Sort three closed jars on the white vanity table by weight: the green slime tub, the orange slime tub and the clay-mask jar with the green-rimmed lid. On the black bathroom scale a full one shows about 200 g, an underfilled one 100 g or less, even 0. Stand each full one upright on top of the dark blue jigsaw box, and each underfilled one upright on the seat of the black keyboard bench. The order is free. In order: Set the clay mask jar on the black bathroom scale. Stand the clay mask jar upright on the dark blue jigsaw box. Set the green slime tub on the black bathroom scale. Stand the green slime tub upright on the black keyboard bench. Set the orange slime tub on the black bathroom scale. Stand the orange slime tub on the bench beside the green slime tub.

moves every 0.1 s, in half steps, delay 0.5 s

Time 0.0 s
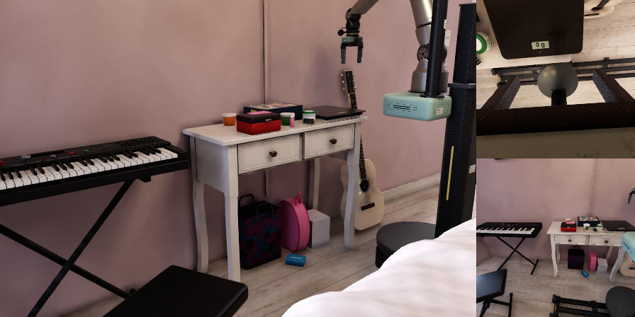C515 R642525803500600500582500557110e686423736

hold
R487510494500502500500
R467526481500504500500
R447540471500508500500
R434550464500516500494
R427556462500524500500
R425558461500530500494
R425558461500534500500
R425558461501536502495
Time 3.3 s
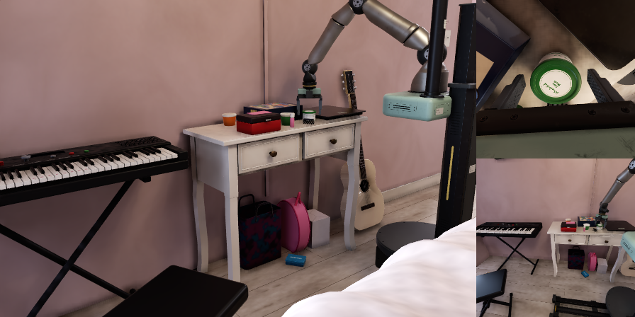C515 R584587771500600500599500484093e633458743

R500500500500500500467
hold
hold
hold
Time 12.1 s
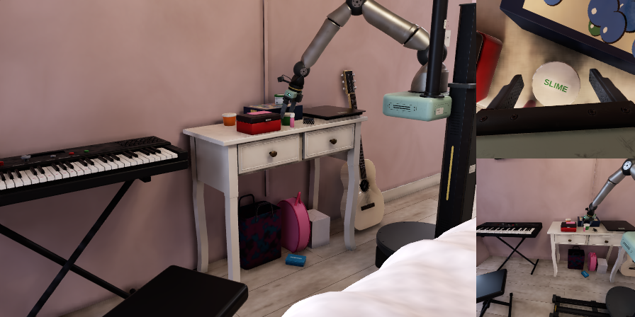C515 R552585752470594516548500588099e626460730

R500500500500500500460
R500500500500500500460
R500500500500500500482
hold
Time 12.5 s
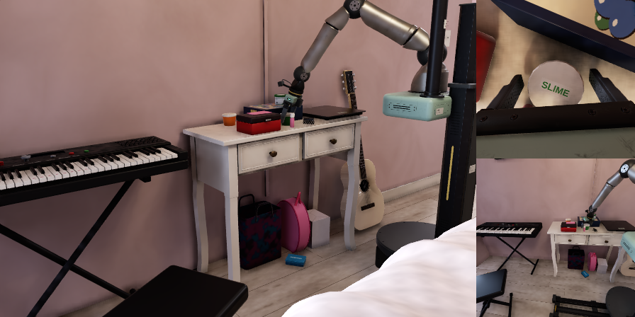C515 R552588752470594517548500588099e625462730

hold
R503476501
R510450505500502500500
R529436520500504500500
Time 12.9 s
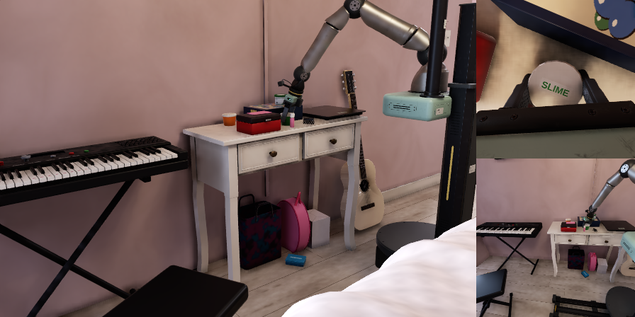C515 R552588752470594517548500588066e625462730

R551434536500506500500
R566442548500508500500
R574454554499510498500
R576466560499512498500
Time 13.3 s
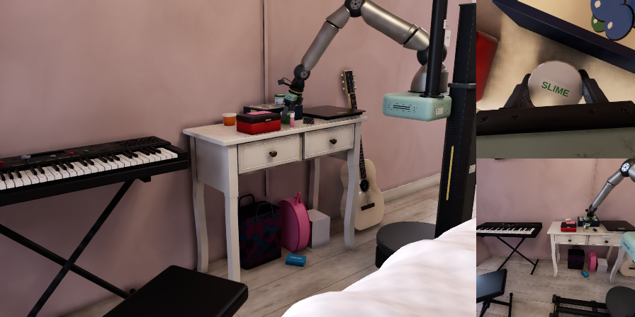C515 R553582753470594517549500587066e627458730

R576472566500512500500
R572478569500512500500
R570484574500512500500
R569488577500512500500
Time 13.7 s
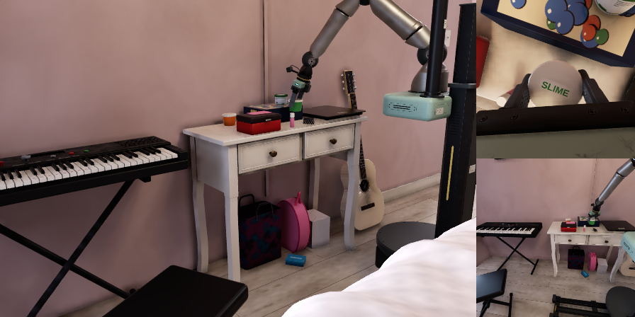C515 R567570763471594519554500584066e640445734

R567492579500514500500
R563498581499514498500
R562506583499514498500
R559514586500514500500
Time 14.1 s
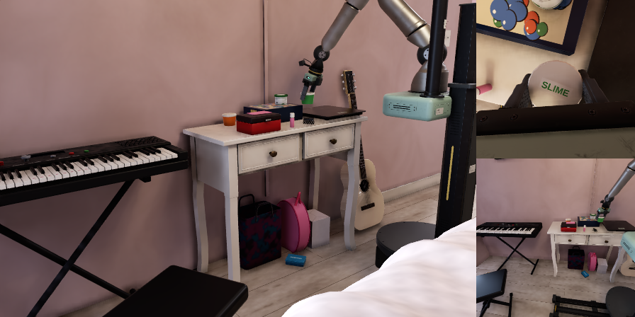C515 R584565778473594521561500579066e651439740

R556520585500514500500
R553530580500514500500
R548540573502512499500
R537546557503510501500
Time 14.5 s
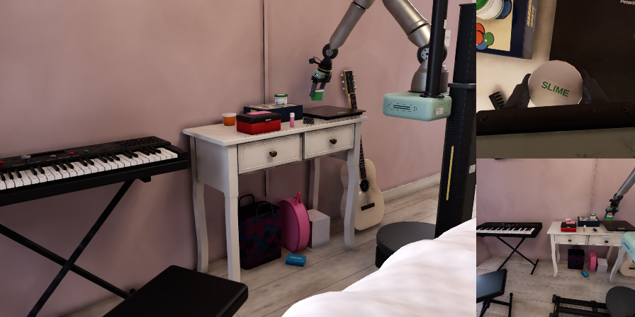C515 R598564796476594524570500572066e659439750

R525548540500508500500
R513542521500504500500
R504534507
R500520500
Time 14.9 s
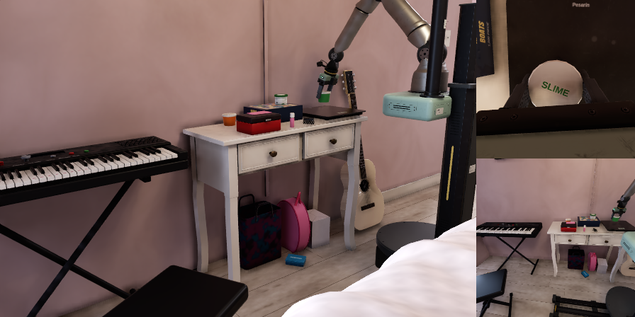C515 R610571814478594526576500564066e663444761

R499508498500500500530
hold
hold
hold
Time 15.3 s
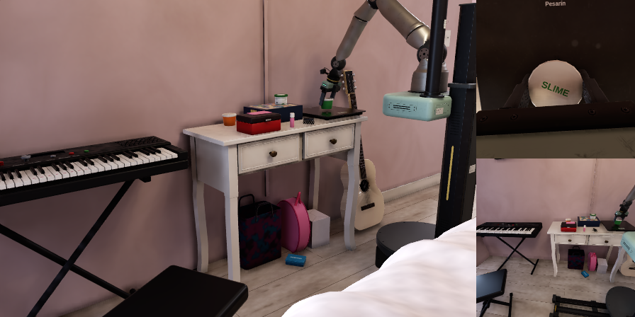C515 R614581820479594527579500562066e661451767

hold
hold
hold
hold
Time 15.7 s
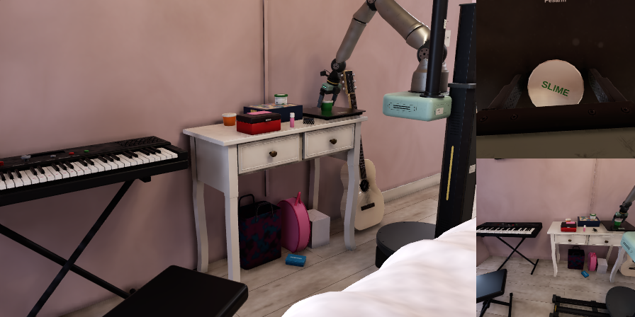C515 R614582820479594527579500562096e660451767

hold
hold
hold
R500502500500500500460
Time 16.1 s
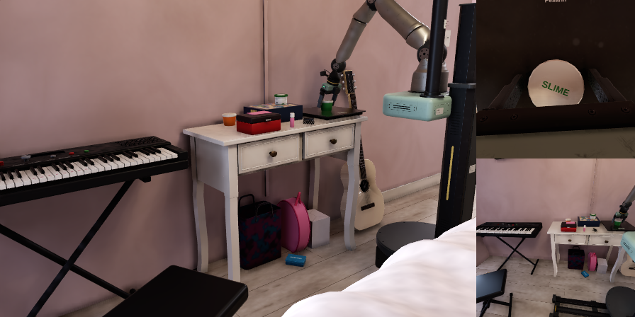C515 R614582820479594527579500562096e660451767

R500502500500500500460
R500500500500500500463
hold
R500486500500500500490
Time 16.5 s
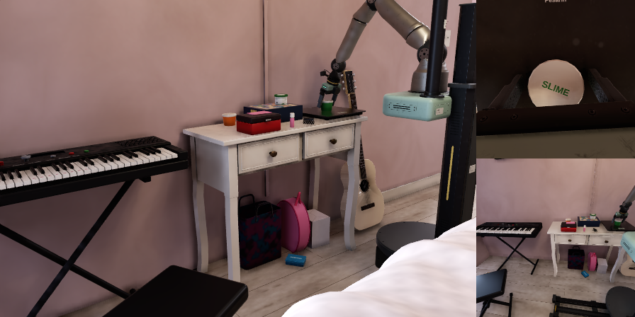C515 R614582820479594527579500562096e660451767

R499462498500500500490
R496440489500498500490
R489422472500494500500
R484418457500492500500e535448457
